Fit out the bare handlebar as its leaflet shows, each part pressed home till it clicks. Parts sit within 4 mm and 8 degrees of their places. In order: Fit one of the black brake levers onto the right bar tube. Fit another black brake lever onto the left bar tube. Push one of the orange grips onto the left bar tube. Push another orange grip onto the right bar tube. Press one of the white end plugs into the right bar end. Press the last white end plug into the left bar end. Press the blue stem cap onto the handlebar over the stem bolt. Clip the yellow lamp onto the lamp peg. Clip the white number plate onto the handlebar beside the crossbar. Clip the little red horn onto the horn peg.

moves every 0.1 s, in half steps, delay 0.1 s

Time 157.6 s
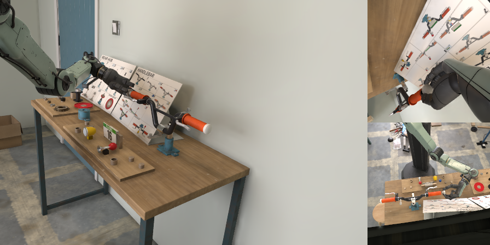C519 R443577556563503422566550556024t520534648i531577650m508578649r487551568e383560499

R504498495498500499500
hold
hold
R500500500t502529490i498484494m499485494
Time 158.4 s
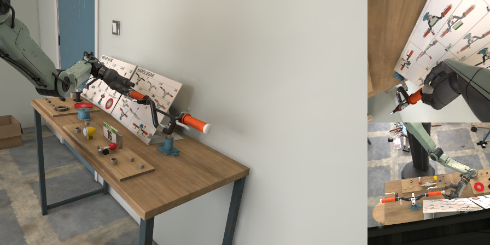C519 R443577555563502422566550555024t519534648i531577649m508578649r487551568e383561499

R502498494502494501500
R504498491
R505500491500498500500
R507502492
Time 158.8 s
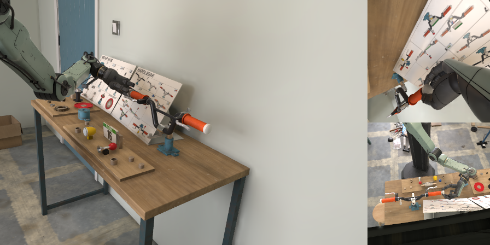C519 R444577554566504425564550558024t519534648i531577649m508578649r487551568e383564496

R508500490
R507500492
R507500492
R507500492
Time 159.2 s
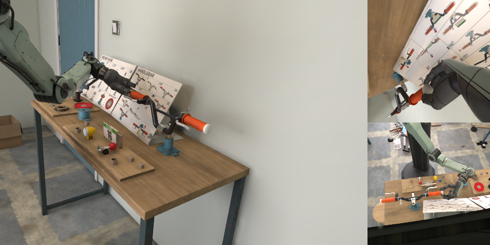C519 R446577552566504425564550559024t519534648i531577649m508578649r487551568e383566494

R507500492
R508500490
R509500486
R512500485
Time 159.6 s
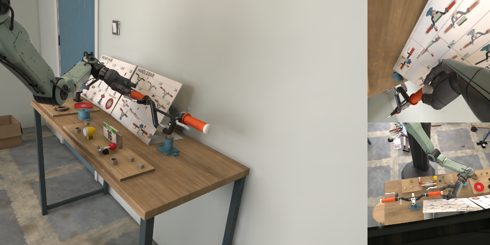C519 R446577551566504425564550559024t519534648i531577649m508578649r487551568e384567493

R515500482
R519500479
R519500477t504530490i497485496m500486495
R504498495500500500500 B500500500
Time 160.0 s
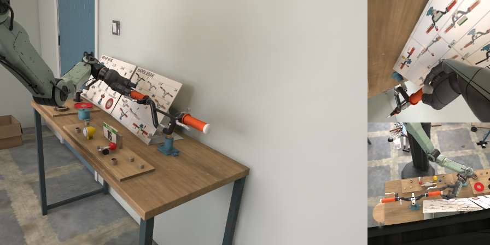C519 R446577551567503426563550559024t519534648i531577649m507578649r487551568e384568492

R503498497500502500500
hold
hold
hold
